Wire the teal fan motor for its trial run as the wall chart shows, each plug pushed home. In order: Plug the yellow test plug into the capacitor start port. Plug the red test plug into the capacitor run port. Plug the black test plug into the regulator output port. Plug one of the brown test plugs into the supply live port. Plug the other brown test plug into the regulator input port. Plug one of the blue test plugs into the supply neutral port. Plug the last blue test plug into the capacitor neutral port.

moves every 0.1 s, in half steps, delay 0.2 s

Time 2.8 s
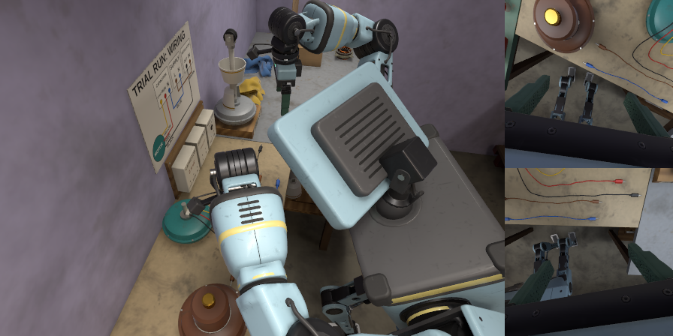C546 R521629446500600499497501600110e588599476 L492651349500600501495499600110e515611276

hold
L499500493
L498500482
L497502463
L494502443
L492502425
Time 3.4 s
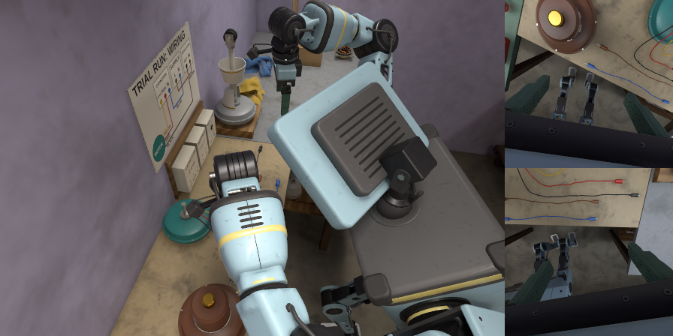C546 R521629447500600499497501600110e588599476 L492651345500600500495500600110e515612272

L492502411e519512423
L492502402e525512421
L489502400e529516422
L492504400497502503500e533518423
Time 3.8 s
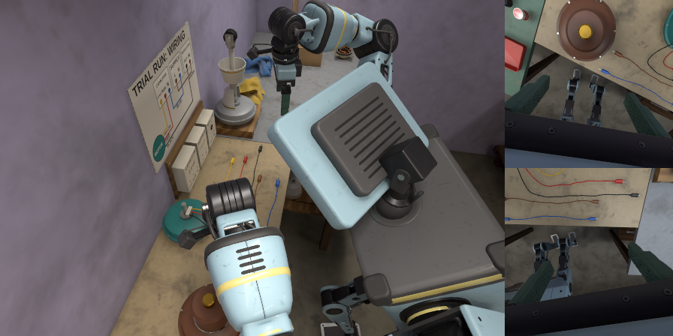C546 R521629446499600499497501600110e588599477 L490651326499600501495499600110e519615256

L495504400499502507500e539520423
L499502401499500510500e546522422
L501504400499500516500e552524425
L502502401499500518500e562520426
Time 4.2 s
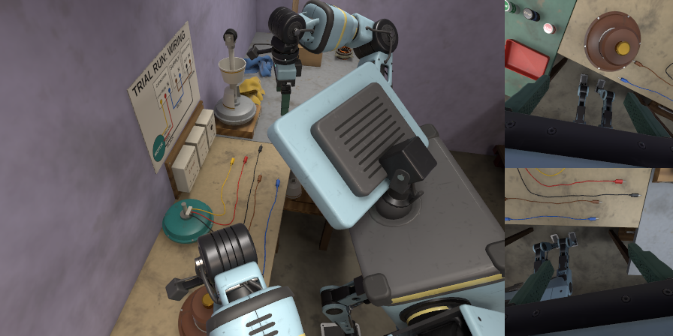C546 R521629447500600499497501600110e588599476 L488652306496600500496500600110e525618243

L503502402499500518500
L503502411497500517500
L504502422499500516500
L502500443500500511500
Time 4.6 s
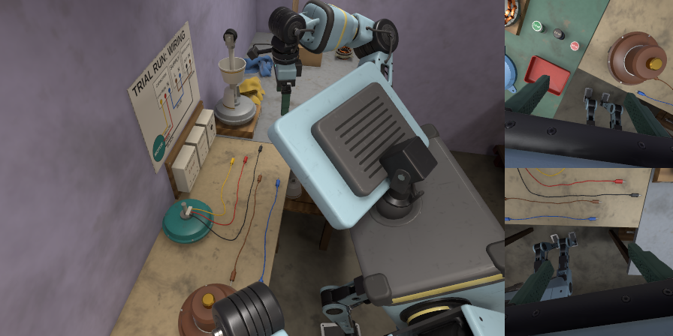C546 R521629446499600499497501600110e588599477 L489653281481598499496500600110e541625223

L503500463499500507500
L500500480
hold
hold
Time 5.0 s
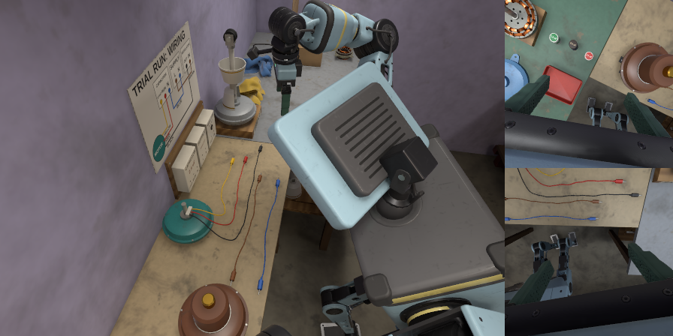C546 R521629446500600499497501600110e588599476 L489653272474597499496500600110e548629217

L500500500
hold
B498501494
B495504480
B490508463
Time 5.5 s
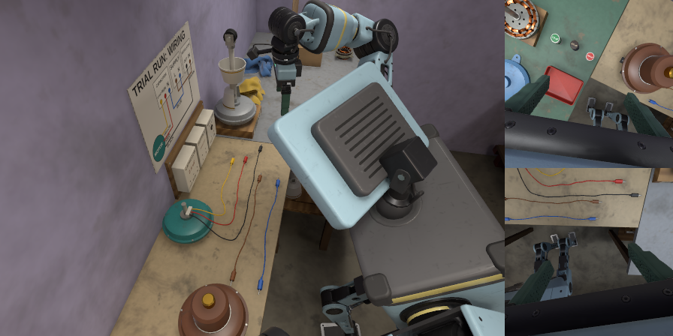C546 R521629447500600500497500600110e589599476 L489653272475597499496500600110e548629217

B486510449
B484512441
B485512442
B487510450
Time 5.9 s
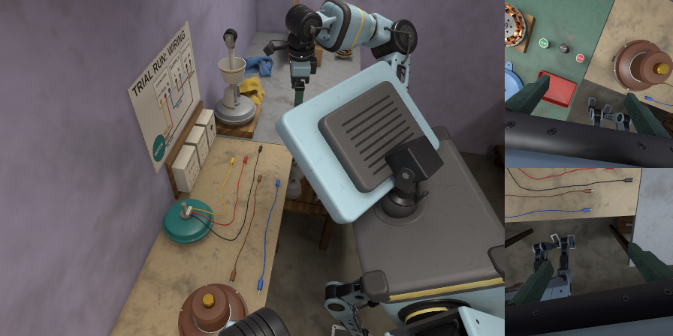C546 R539629452500600500509501600110e613599473 L485653283475597502509500600110e534629222

B491507464
B495504482
hold
hold
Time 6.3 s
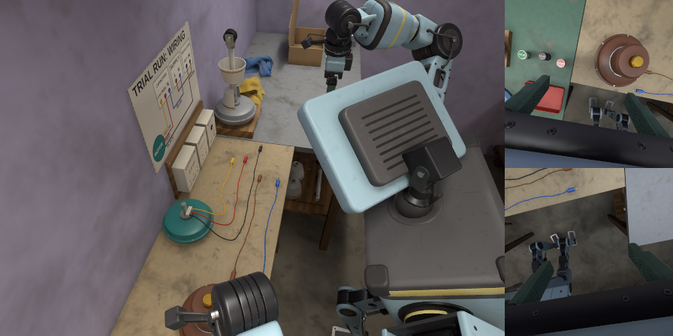C546 R559629456499600500523501597110e631599467 L482653295475597505522500598110e524629227

hold
hold
hold
E504498
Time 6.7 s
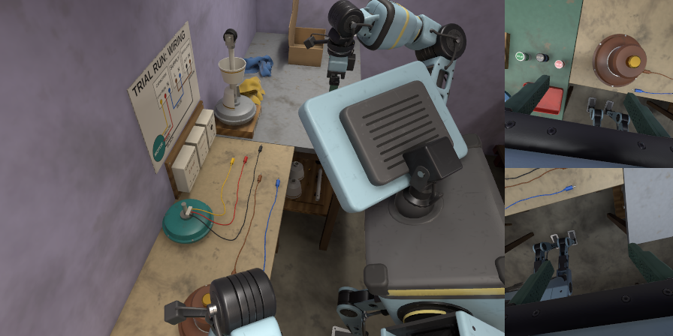C546 R558629456499600500523501597110e631599467 L482653296475597505522500598110e525629227

E524490
E554477
E583465
E597459
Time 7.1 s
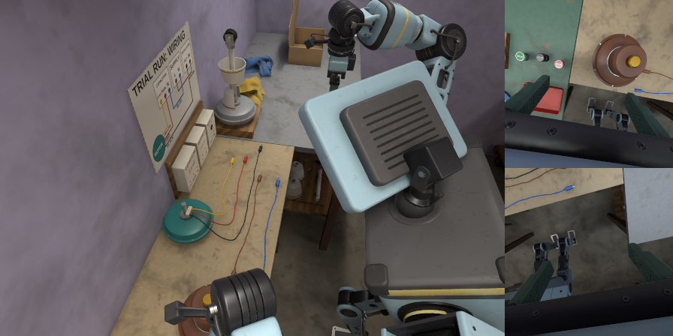C546 R559629456499600500523500597110e631599467 L482653296475597505522500598110e525629227

E589463
E561474
hold
hold
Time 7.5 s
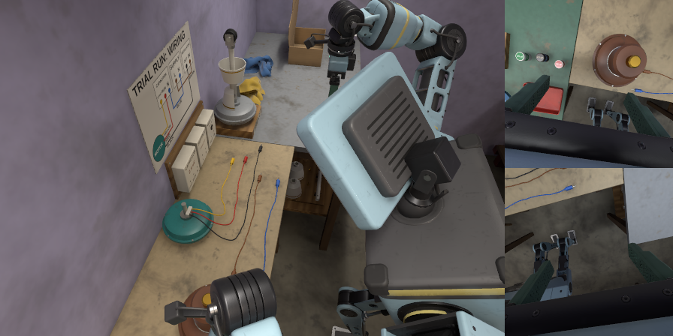C546 R559629456499600500523500597110e631599467 L482653295475597505522500598110e525629227

hold
hold
hold
hold
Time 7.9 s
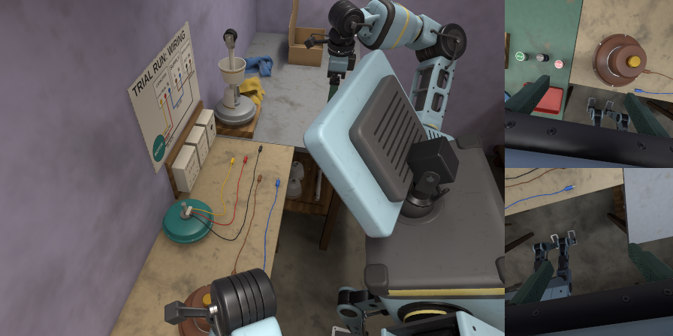C546 R559629456499600500523500597110e631599467 L482653295475597505522500598110e525629227

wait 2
R499502498498502501500
R495502496495504503500
R493504492493508504500
R490504492490512506500
R488506488488514507500
R487506487485516509500
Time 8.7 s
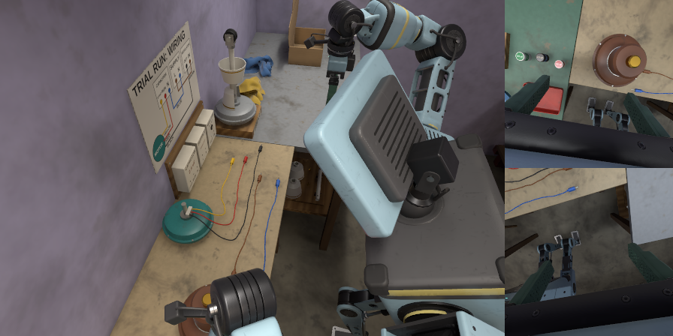C546 R558629455497600497526504596110e631600468 L482653296475597505522500598110e525629227

R483504484483518510500
R481504481478522511500
R478504478476524510500
R476500475472526512500
